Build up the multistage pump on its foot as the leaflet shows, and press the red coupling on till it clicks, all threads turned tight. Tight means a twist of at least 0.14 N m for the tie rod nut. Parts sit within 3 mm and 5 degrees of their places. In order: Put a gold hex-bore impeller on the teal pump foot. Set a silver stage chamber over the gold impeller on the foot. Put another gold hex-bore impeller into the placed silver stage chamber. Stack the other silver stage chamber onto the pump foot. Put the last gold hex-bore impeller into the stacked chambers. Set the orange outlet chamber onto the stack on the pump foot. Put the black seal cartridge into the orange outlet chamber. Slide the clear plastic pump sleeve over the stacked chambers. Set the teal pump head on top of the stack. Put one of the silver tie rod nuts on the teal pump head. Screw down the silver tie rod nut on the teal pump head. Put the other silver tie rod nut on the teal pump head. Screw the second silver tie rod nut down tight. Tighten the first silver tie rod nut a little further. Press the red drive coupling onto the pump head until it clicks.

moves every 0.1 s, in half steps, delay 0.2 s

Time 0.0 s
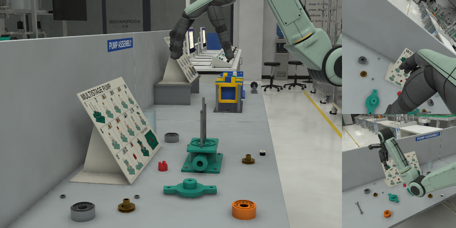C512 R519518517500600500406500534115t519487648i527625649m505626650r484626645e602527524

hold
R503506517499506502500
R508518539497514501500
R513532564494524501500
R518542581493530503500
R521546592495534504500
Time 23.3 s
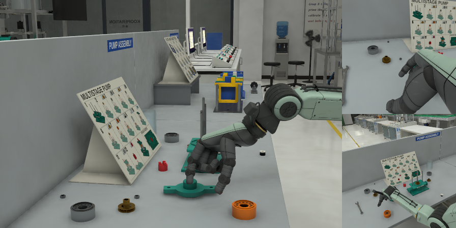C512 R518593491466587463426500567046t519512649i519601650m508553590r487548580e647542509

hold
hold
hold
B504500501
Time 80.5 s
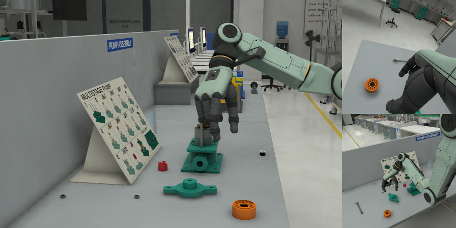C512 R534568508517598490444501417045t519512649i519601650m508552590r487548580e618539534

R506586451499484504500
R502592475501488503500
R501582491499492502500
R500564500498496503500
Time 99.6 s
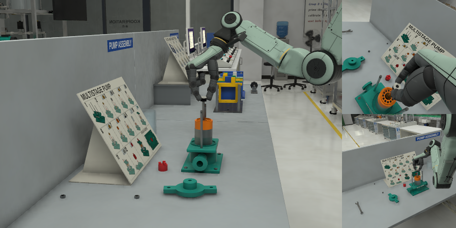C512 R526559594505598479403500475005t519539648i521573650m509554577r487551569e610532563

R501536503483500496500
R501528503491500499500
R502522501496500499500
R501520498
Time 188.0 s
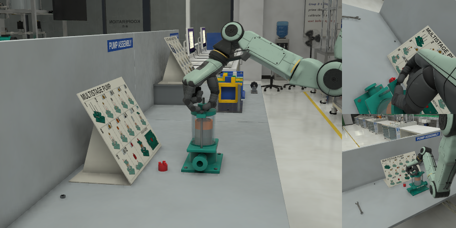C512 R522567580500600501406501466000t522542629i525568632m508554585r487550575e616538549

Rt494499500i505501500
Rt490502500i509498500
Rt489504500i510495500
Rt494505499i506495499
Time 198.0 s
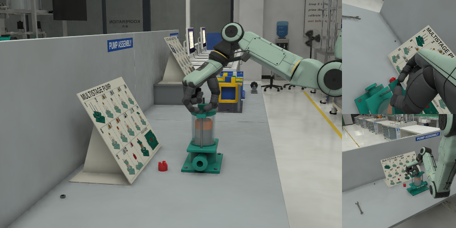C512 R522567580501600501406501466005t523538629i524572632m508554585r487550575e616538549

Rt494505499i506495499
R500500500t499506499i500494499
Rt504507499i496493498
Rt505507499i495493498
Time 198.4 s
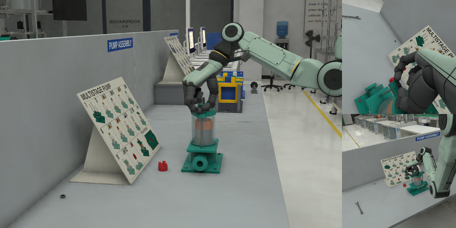C512 R522567580500600501406501466000t511542629i535568631m508554585r487550575e616538549

Rt506504499i497496498
hold
Rt507504498i497496497
Rt507504498i496496497
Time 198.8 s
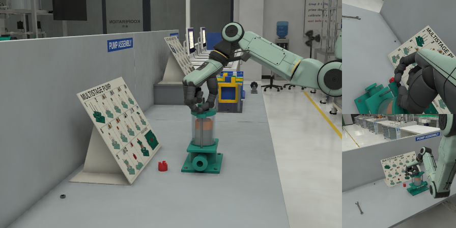C512 R522567580500600501406501466000t513545629i532565632m508554585r487550575e616538549

Rt507504497i495496497
Rt507504497i496495497
Rt506504497i496495497
Rt505505498
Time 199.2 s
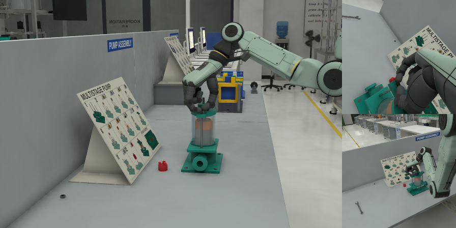C512 R522567580500600501406501466000t519543629i528568632m508554585r487550575e616538549

Rt505505498
Rt502498500i500502500
Rt502496500i500505500
Rt500496500i500505500
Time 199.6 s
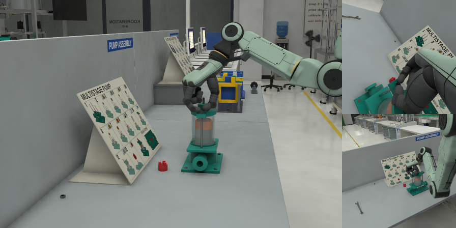C512 R522567580500600501406501466000t522542629i524568632m508554585r487550575e616538549

Rt496498500i503503500
R500500500t491500500i507499500
Rt489503500i510496500
Rt492505500i508495500
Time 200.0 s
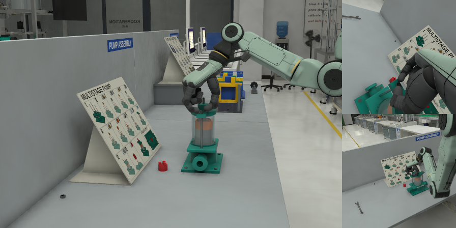C512 R522568580501600501406501466006t521538629i526573632m508554585r487550575e616538549

Rt497506500i503494499
Rt502507499i497493498
Rt505507498i495493497
Rt506505499i496495498
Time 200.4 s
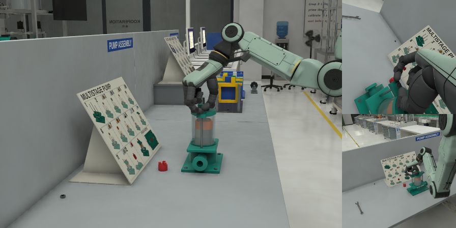C512 R522568580500600501406501466000t512543629i535567632m508554585r487550575e616538549

hold
Rt506504498i497496498
Rt506504497i496496497
Rt507504497i496496497
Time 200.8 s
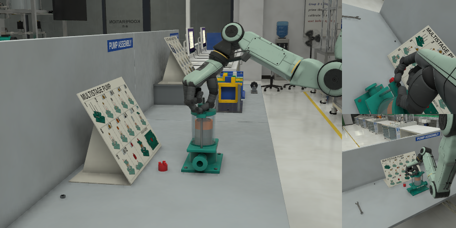C512 R522567580500600501406501466000t514545630i532566632m508554585r487550575e616538549

Rt507504497i496496497
Rt507505497i497495497
Rt506505498i497495497
Rt505505498
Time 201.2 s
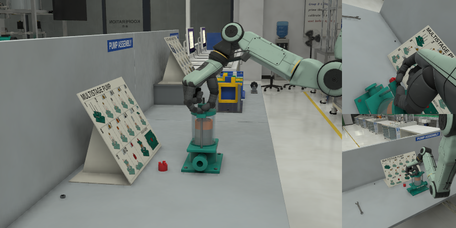C512 R522567580500600501406501466000t518543629i528568632m508554585r487550575e616538549

Rt503499500i499500499
Rt502496499i500503499
Ri499505499
Rt498497500i502504500
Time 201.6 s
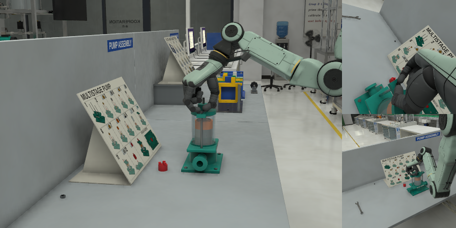C512 R522567580500600501406501466000t522542629i524568632m508554585r487550575e616538549

Rt493499500i506501500
Rt489502500i509497500
Rt490504500i509495500
Rt495505500i505495500
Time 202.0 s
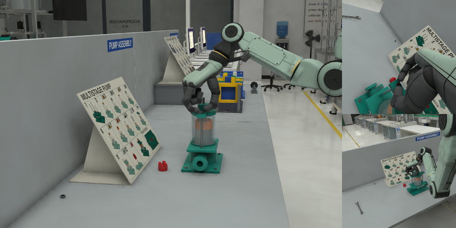C512 R522568580501600501406501466006t521538628i527573631m508554585r487550575e616538549

Rt501506499i500494499
Rt504507499i495493498
Rt505507499i495493498
Rt505505499i496496498
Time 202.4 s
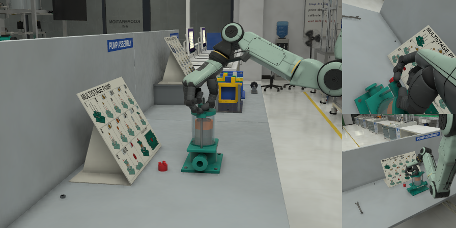C512 R522568580500600501406501466000t513544628i534565631m508554585r487550575e616538549

Rt506504499
Rt507504498i497496497
Rt507504497i497496497
Rt506504497i496496497
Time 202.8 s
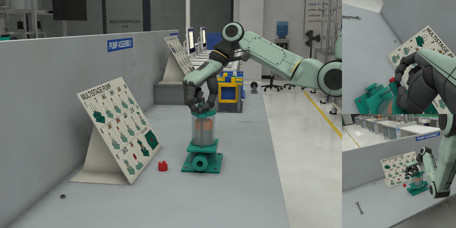C512 R522567580500600501406501466000t515544630i531566632m508554585r487550575e616538549

Rt506504497i496495497
Rt506505497i497495497
Ri498495497
Rt505506498
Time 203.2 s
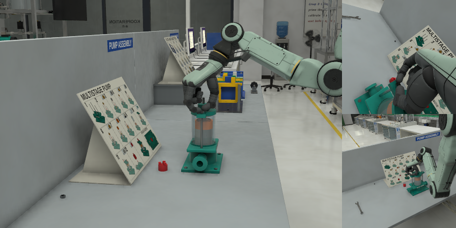C512 R522567580500600501406501466000t519543629i527568632m508554585r487550575e616538549

Rt502498500i499502500
Rt502496500i500505500
Rt499496500
R500502500t495498500i504502500
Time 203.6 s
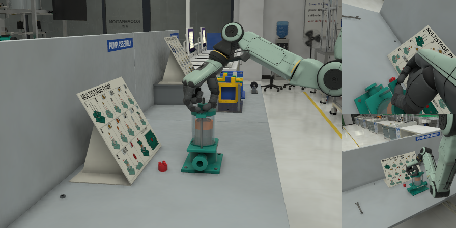C512 R522567580500600501406501466000t523542629i524568631m508554585r487550575e616538549

Rt490501500i508498500
Rt489504500i510496500
Rt493505500i507495500
Rt499505499i502495499
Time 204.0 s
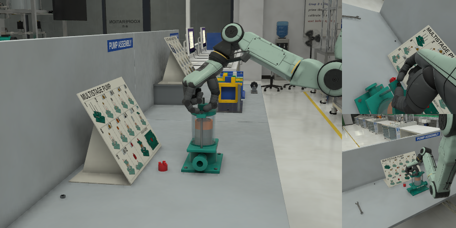C512 R522568580501600501406501466005t518539629i529572632m508554585r487550575e616538549

Rt504507499i497493498
Rt505507498i495493497
Rt505505499i496495498
hold
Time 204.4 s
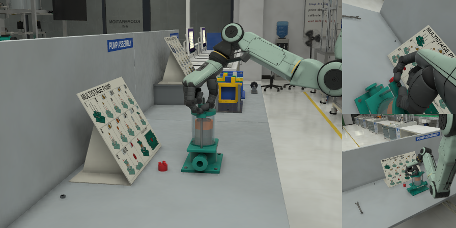C512 R522568580500600501406501466000t513545628i534565631m508554585r487550575e616538549

Rt506504498i497496497
Rt507504498i496496497
Rt507504497i495496497
Rt507504497
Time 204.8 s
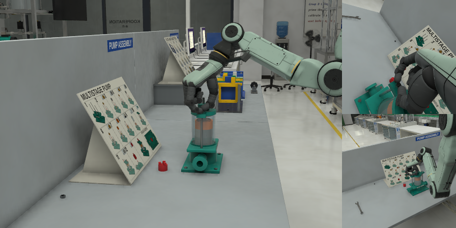C512 R522568580500600501406501466000t514544629i532566632m508554585r487550575e616538549

Rt507504497i497495497
Ri498495497
Rt505505498
Rt502499500i499501499
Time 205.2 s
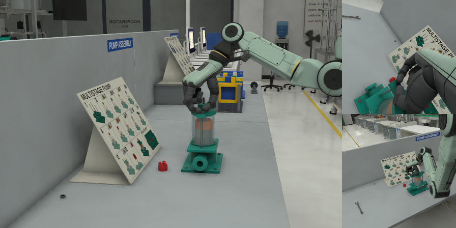C512 R522567580500600501406501466000t521542629i526568632m508554585r487550575e616538549

Rt501496500i499504499
Ri499505500
Rt497497500i502503500
Rt492500500i507500500
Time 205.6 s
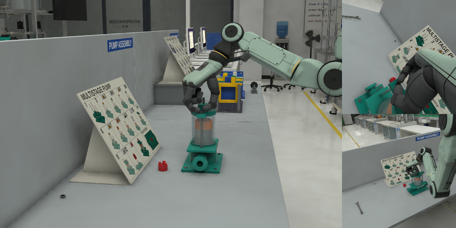C512 R522568580501600501406501466002t523541629i524569631m508554585r487550575e616538549

Rt489503500i510496500
Rt491504500i509495500
Rt496505500i503495500
Rt502506499i499494498
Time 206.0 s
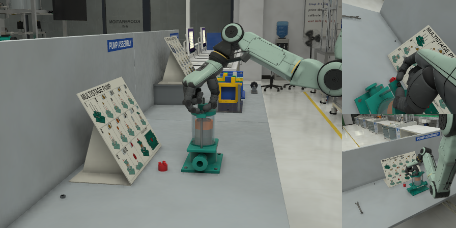C512 R522568580501600501406501466004t516539629i531571631m508554585r487550575e616538549

Rt505507499i495493498
Rt506505499i496494498
hold
Rt506504498i497496498
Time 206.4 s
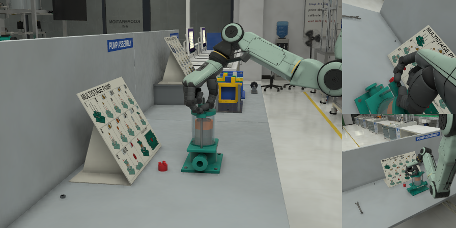C512 R522568580500600501406501466000t513545628i533565631m508554585r487550575e616538549

Ri496496497
Rt507504497i496496497
Rt507504497i496496497
Ri496495497
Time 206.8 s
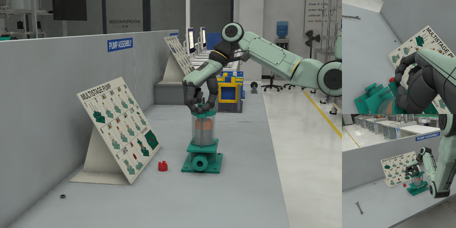C512 R522567580500600501406501466000t516543630i531566632m508554585r487550575e616538549

Rt506505498i497495497
Rt505505498
Rt503500500i499500499
Rt502497499i499503499
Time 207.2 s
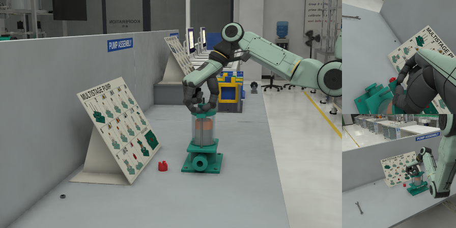C512 R522567580500600501406501466000t521542629i525568632m508554585r487550575e616538549

Rt501496500i499505500
Rt499496500i501504500
Rt494498500i505501500
Rt490502500i509498500
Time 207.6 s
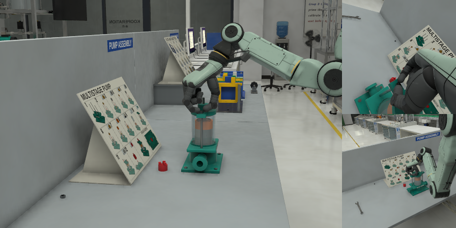C512 R522568580501600501406501466003t524540628i524571631m508554585r487550575e616538549

Rt489504500i510495500
Rt494505500i506495500
Rt499506500i500494499
Rt504507499i496493498
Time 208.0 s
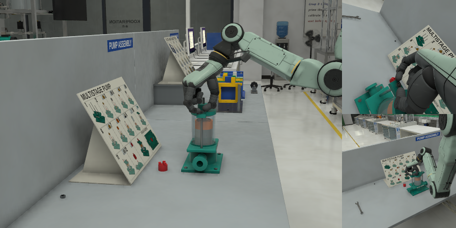C512 R522568580501600501406501466003t514540629i533570632m508554585r487550575e616538549

Rt505507498i495493497
Rt506504499i497496499
Ri497496498
Rt506504498i496496498
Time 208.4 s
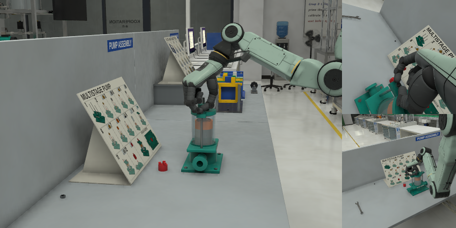C512 R522568580500600501406501466000t513545629i533565631m508554585r487550575e616538549

Rt506504497i496496497
Rt506504497i496496497
Rt507504497i497495497
Rt507505497i497495497
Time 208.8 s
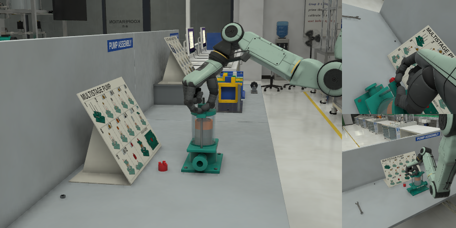C512 R522568580500600501406501466000t517543630i529567632m508554585r487550575e616538549

hold
Rt505505498
Rt502498500i499501499
Rt501496499i499505499
